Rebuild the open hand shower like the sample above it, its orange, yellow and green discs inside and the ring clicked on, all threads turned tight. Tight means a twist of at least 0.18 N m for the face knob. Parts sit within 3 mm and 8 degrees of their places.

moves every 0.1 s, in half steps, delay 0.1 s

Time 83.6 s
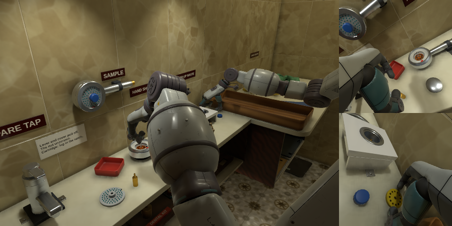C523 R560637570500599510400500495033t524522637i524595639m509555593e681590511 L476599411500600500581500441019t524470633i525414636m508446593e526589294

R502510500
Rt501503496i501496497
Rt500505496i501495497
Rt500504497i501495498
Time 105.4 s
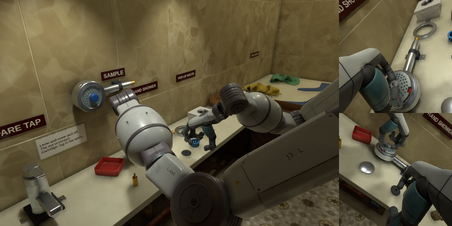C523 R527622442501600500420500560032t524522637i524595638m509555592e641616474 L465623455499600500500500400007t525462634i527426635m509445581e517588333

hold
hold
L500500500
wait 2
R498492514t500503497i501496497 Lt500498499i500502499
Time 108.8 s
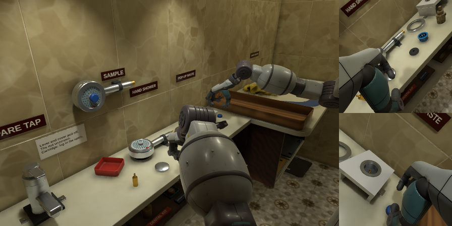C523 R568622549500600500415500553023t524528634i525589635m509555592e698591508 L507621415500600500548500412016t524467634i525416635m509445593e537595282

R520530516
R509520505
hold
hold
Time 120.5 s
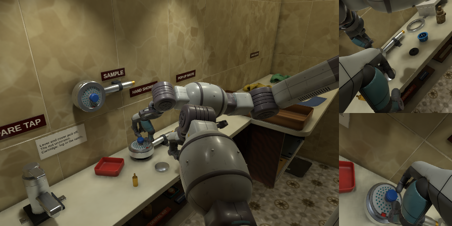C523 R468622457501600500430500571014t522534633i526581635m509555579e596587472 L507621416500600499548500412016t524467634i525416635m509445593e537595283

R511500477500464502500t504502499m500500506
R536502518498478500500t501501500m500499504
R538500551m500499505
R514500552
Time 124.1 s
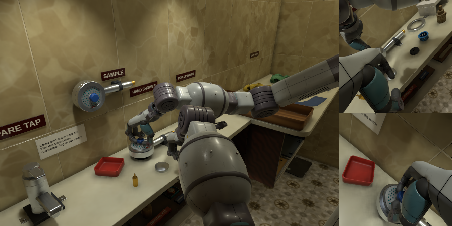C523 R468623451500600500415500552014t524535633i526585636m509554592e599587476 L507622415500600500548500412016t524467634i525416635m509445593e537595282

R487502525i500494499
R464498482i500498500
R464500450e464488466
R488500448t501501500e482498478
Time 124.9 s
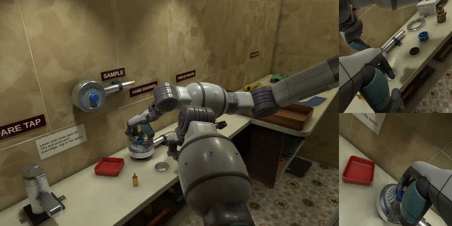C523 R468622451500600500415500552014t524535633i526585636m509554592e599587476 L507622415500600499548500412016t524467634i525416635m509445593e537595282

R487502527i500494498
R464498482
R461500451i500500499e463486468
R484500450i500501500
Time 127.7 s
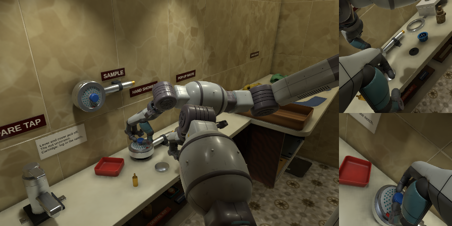C523 R465622452500600500415500552014t523533634i526581635m509554592e597585475 L507621415500600499548500412016t524467634i526416635m509445593e537595283

R540502539
R524500555
R501502546i500494499
R473498503i500496499
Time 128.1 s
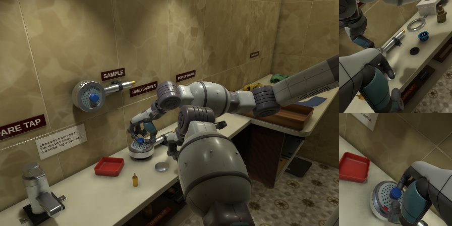C523 R470623456500600500415500553014t524535633i526584636m509554592e601587479 L507622415500600499548500412016t524467634i526416635m509445593e537595282

R460498461i500499500e463484470
R474502445
R501500456
R527502497t502503499
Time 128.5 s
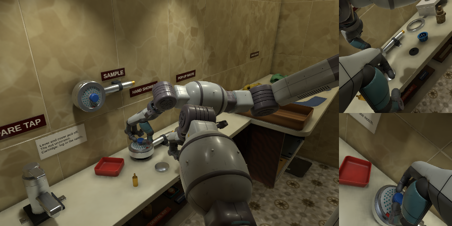C523 R465623452500600500415500552014t523533634i526581635m509554592e597585475 L507621415500600499548500412016t524467634i525416635m509445593e537595283

R540500539t501501500
R526498555
R503502547i500494498
R473500503t499500500i500496499e481486494
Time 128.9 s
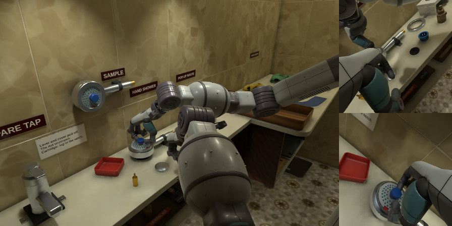C523 R470623456500600500415500553013t525535633i526584636m509554592e601587479 L507622415500600499548500412016t524467634i525416635m509445593e537595282

R458500463i500499500e461484469
R474500445e471494469
R501500456t504503499i500501500
R526504499
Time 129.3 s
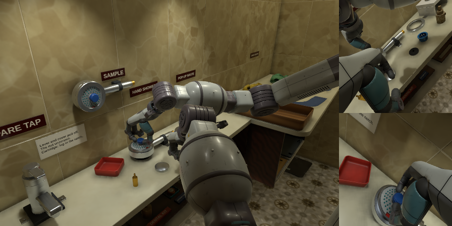C523 R466623452500600500415500552014t522533634i526581635m509554592e597585475 L507621415500600499548500412016t524467634i525416635m509445593e537595283

R540502539
R526498555
R501502544i500494498
R473498503i500496499
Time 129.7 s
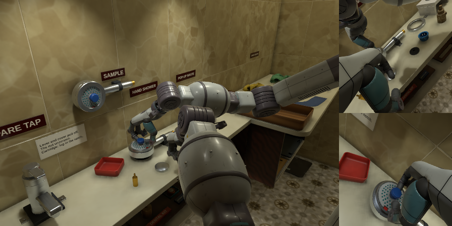C523 R470623456500600500415500553014t524535633i526584636m509554592e601587479 L507622415500600499548500412016t524467634i526416635m509445593e537595282

R458498461i500499500e461484469
R474500445e471492471
R501500458
R526502499
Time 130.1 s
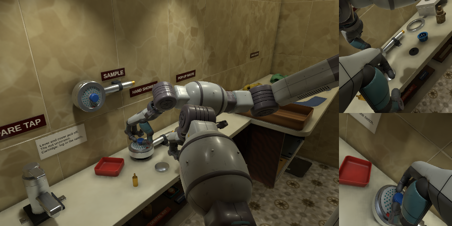C523 R465623452500600500415500552014t523533634i526581635m509554592e597586475 L507621415500600499548500412016t524467634i525416635m509445593e537595283

R542502539
R526498555
R501502544
R473500503
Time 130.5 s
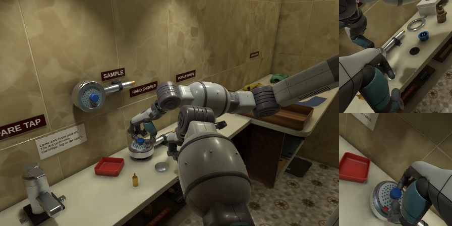C523 R470623456500600500415500553014t524535633i525584636m509554592e601587479 L507622415500600499548500412016t524467634i525416635m509445593e537595282

R460500461e463484470
R474500445
R499498456
R525502497
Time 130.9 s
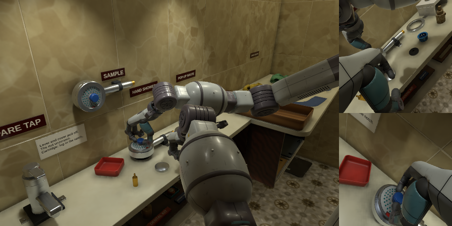C523 R466623452500600500415500552014t523533634i526582635m509554592e597586475 L507621415500600499548500412016t524467634i525416635m509445593e537595283

R540502539
R526498555
R502502549
R477500505i500496498
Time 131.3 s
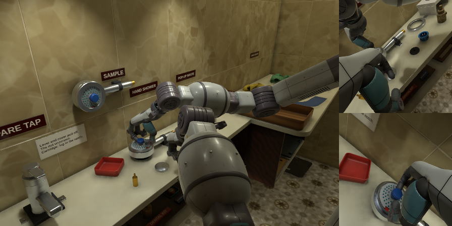C523 R470623456500600500415500552014t524535633i526585636m509554592e601587478 L507622415500600500548500412016t524467634i526416635m509445593e537595282

R460498463i500499500e463484470
R474500445e471492471
R500498452t505500500i500502500e494504485
R512502483t507500499i500503500
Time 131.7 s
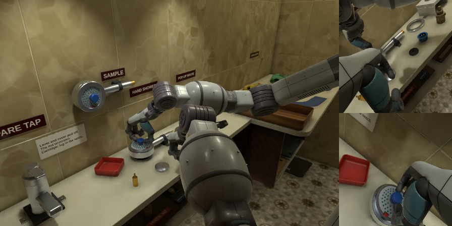C523 R466623454500600500415500553014t519533634i526581635m509554592e597586476 L507621416500600499548500412016t524467634i525416635m509445593e537595283

R512502519t502498500
R507500531t500499500
R504500521
Rt499500500
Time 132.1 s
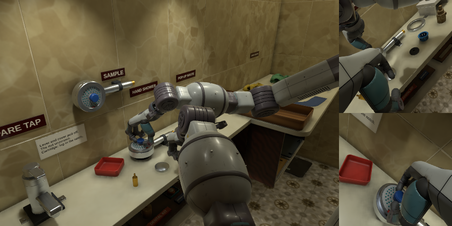C523 R468623453500600500415500553016t525532633i526584635m509554592e599587476 L507621415500600499548500412016t524467634i525416635m509445593e537595282

hold
hold
hold
hold
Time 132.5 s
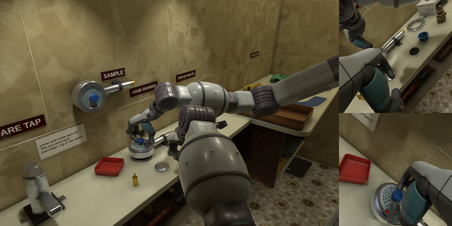C523 R468623454500600500415500553016t524532633i526584635m509554592e599587477 L507622415500600499548500412016t524467634i525416635m509445593e537595282

Rt500504500i500496500
Rt499505500i500495500
Rt500504500i500498500
Rt500498500
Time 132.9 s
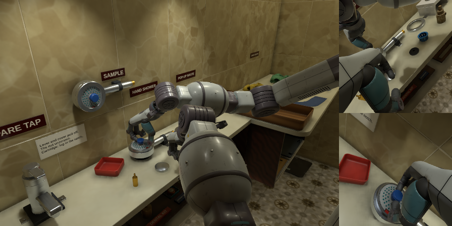C523 R468623454500600500415500553012t524535633i526582636m509554592e599587477 L507621415500600499548500412016t524467634i525416635m509445593e537595283

Rt501508496i502489495m500500498
Rt502518491i504480490m500500496
Rt503524488i505475486
Rm500500496
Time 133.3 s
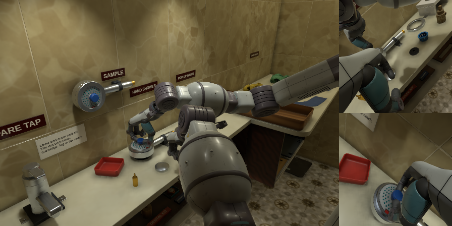C523 R468623454500600500415500553009t524537632i526580634m509554589e599587477 L507622415500600499548500412016t524467634i525416635m509445593e537595283

R500498498500510500500t503524489i504476487m500500496
R500498498500524500500m500500496
R500498498500534500500m500500496
R502498498500538500500
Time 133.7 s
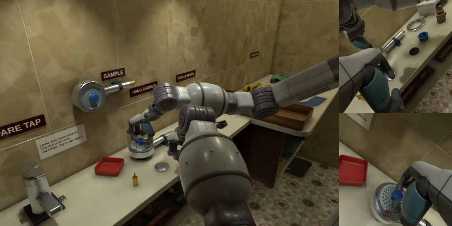C523 R468623454500600500421500561008t523538632i527580634m509554584e598587475 L507621415500600499548500412016t524467634i525416635m509445593e537595283

R502498498502540500500m500500496e477498469
R502498498502542500500
R502498498502532500500
Rt508523488m500502498
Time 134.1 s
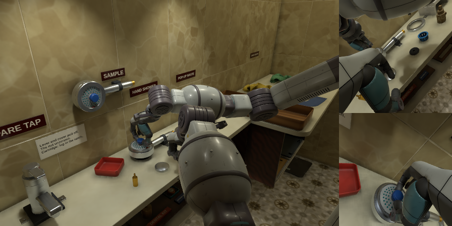C523 R468623454500600500440500580008t520538632i527580634m509554580e594587469 L507622415500600499548500412016t524467634i525416635m509445593e537595283

hold
R504498502500502500500
R502498500500500500500
hold
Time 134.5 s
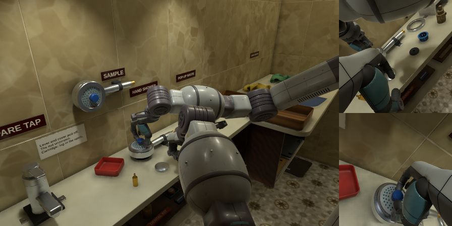C523 R468623454500600500443500582009t520538632i528580634m509556579e592587467 L507622415500600499548500412016t524467634i526416635m509445593e537595283

Rt509523488
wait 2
R500500500500500500500
Rt510524488
hold
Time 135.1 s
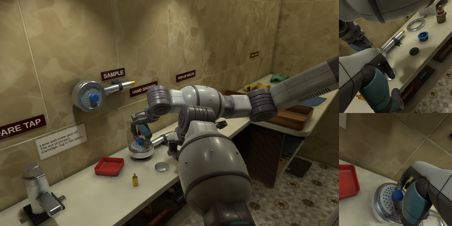C523 R468624454500600500442500581009t520538632i528580634m509556579e593587467 L507622415500600499548500412016t524467634i525416635m509445593e537595283

hold
Rt506516493i502483493
Rt501504499i500496499
Rt500499500i500499500
Ri500500499
Ri500500499
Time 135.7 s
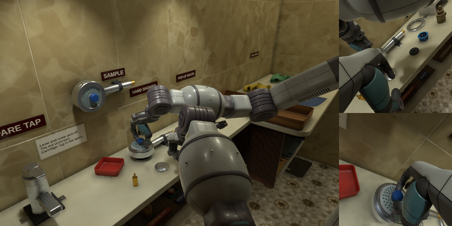C523 R468623454500600500442500581011t520537632i527581635m509556579e593587467 L507621415500600499548500412016t524467634i525416635m509445593e537595283

Rt501499500i500500499
Rt501496501i500502500
Rt501496500i500502500
Ri500502500
Rt500500499
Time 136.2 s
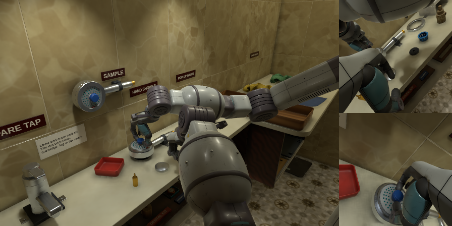C523 R468624454500600500442500582016t521533633i527583635m509556579e592587467 L507622415500600499548500412016t524467634i526416635m509445593e537595283

R502494500t501498500i499502500m500499506
R504480502t502494501i498506501m500500507
R513470512t503493501i498506500m500500507
R529474531500496500500m500500507
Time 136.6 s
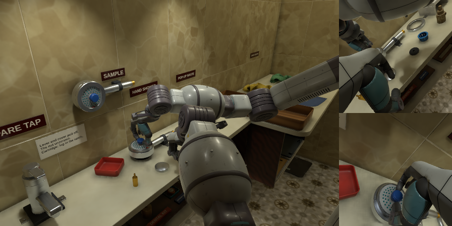C523 R468622454500600500442500582021t522530632i526587635m509555584e593587467 L507622415500600499548500412016t524467634i525416635m509445593e537595283

R547486550500490500500m500499506
R561496567500486500500i499501500m500499505e566516572
R570500574500484500500e579516580
R575504579500482500500e587514580
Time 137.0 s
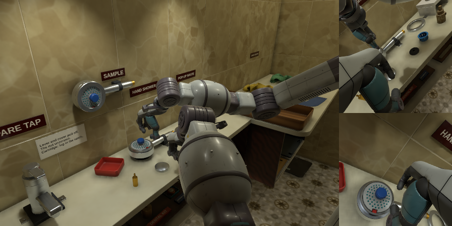C523 R477618462499600501438499578027t524525633i525591635m509555591e601589477 L507622415500600500548500412016t524467634i525416635m509445593e537595282

R575504579500482500500e592512577
R575506581500480500500e594506573
R573504581500480500500e597502569
R575504581500480500500e597498566
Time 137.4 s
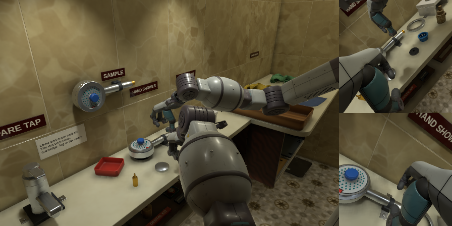C523 R492619478499600501428498569027t524525633i525591635m509554592e620591492 L507622415500600500548500412016t524467634i525416635m509445593e537595282

R574506577500482500500e596494559
R570504574500484500500e591490553
R563504568500486500500e581488546
R554508557498488500500e570488536
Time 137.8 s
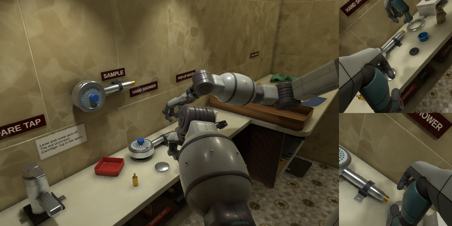C523 R507620494498600502420497559027t524525633i525591635m509554592e640590504 L507621415500600500548500412016t524467634i525416635m509445593e537595282

R541508547498492500500
R529514531500494500500
R516520518
R507514507
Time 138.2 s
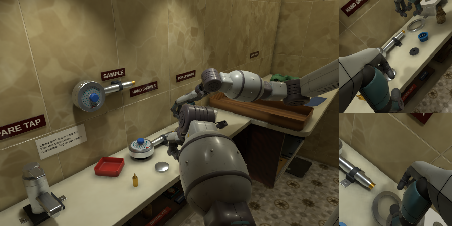C523 R516621504497600501416497554027t524525633i525591635m509554592e652589510 L507621415500600499548500412016t524467634i525416635m509445593e537595282

hold
hold
R500500500
Ri500500501
Rt501497507i500506509m499500509
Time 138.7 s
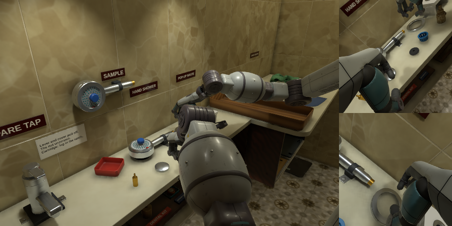C523 R517623505498600502415497553027t524525633i525591635m509554592e653589510 L507621415500600499548500412016t524467634i525416635m509445593e537595283

Rt500485517i502519518m498506531
Rt502471518i504530516m499536553
Rt501467510i505527507m503563548
Rt498479502i505512501m503560527
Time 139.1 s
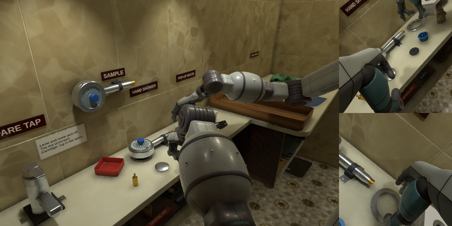C523 R517623505498600502415497553074t525502652i529622654m509572640e653589510 L507621415500600499548500412016t524467634i525416635m509445593e537595283

Rt496491499i503504500m500540506
Rt497497499i503502500m500520500
hold
hold
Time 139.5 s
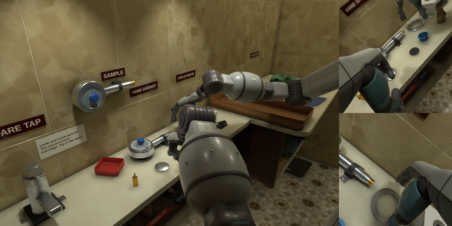C523 R517623505498600502415497553119t522487652i533630654m510628655e653589510 L507621415500600499548500412016t524467634i525416635m509445593e537595283

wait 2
R500518502
R500534502
R500548500498498498500
R500544500
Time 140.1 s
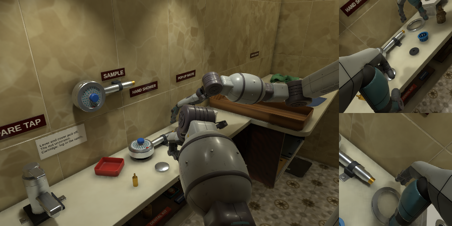C523 R517627505498600502416497553119t522487652i533630654m510630654e654590509 L507622415500600499548500412016t524467634i525416635m509445593e537595283

R500536500
R500526500
R500512500
hold
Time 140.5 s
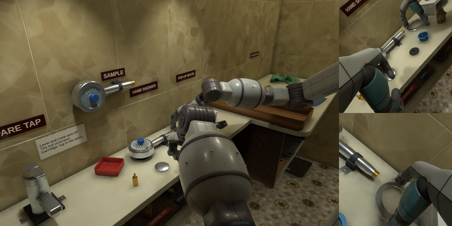C523 R517634505498600501415498553119t522487652i533630654m509630654e654592508 L507621415500600499548500412016t524467634i525416635m509445593e537595283

hold
Rt500507501i500498500m500498500
Rt500510502i500495501m500495500
Rt500510501i500495500m500494500
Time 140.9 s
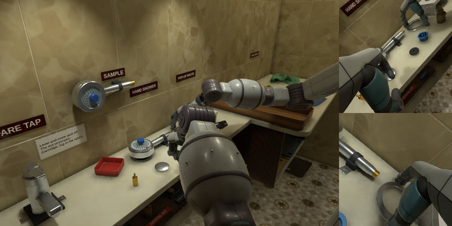C523 R517634505498600501415498553119t522488652i533628654m509630654e655593507 L507621415500600499548500412016t524467634i525416635m509445593e537595283

Rt500509501i500494500m500494500
R500506502t500508501i501494500m500494500
Rt500508501i501494501m500494501
Rt500508501i500494501m500494501
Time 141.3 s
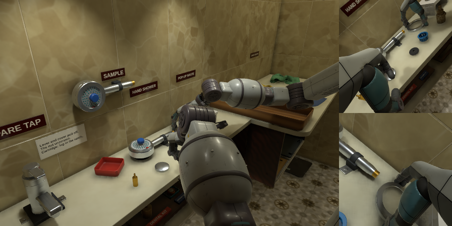C523 R517634505499600501415499553107t522494653i534620654m509624654e654592508 L507621415500600499548500412016t524467634i525416635m509445593e537595283

Rt500503501i500499500m500494501
Ri500501500
Rm500495500
Rt500502500m500495500
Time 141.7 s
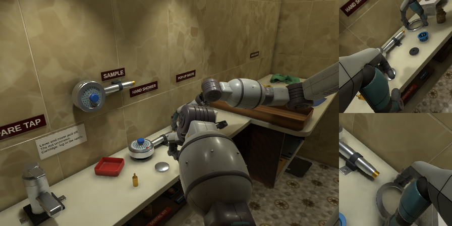C523 R517634505499600501415498553105t522494653i534619655m509620655e654592508 L507621415500600499548500412016t524467634i525416635m509445593e537595283

Rm499500500
Rt500520502i499491501m499492500
Rt501539501i499482501m499483499
Rt503553497i498476501m500476498
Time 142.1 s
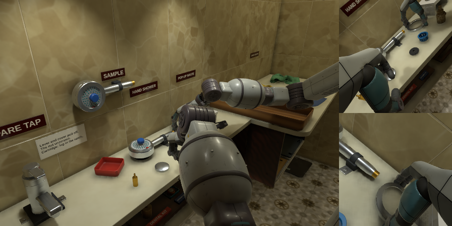C523 R517634505499600501415499552101t521495653i534617655m509618654e654592508 L507621415500600499548500412016t524467634i525416635m509445593e537595283

hold
Rt503553495i498476500m500476498
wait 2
R500506502
R500502502
R500498502
R500494502
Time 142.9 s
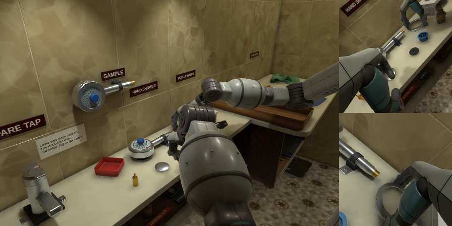C523 R518634505499600501415499553099t522497653i534616655m509617654e654592508 L507621415500600499548500412016t524467634i525416635m509445593e537595283

R500490500
R500486500
R498474498e497488510
R496462498t501551496
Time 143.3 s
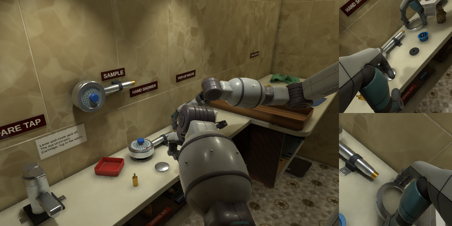C523 R517632505498600501415498553099t522498653i534617655m509618654e654592508 L507621415500600499548500412016t524467634i525416635m509445593e537595283

R487444490
R476434481
R456434459
R440442441e421486483
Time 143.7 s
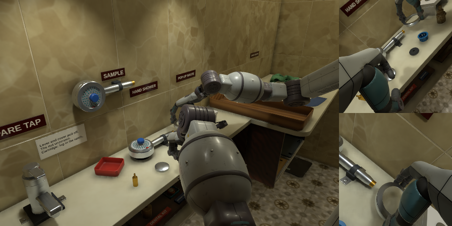C523 R515622503498600501415498553099t521498653i534617655m509618654e650589510 L507621415500600499548500412016t524467634i526416635m509445593e537595283

R428454425e409488471
R425462421e407490465
R425474417e408494457
R425480417e411494452
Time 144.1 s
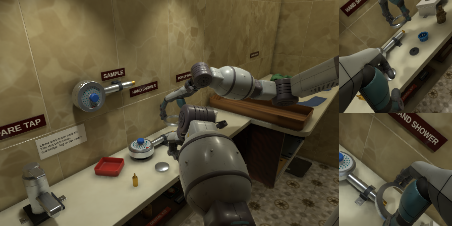C523 R501612490498600501415498553099t521498653i534617655m509618654e633586505 L507621415500600499548500412016t524467634i525416635m509445593e537595283

R423484417e411492448
R423490415e416492444
R423496415e418492440
R425498417e422490439
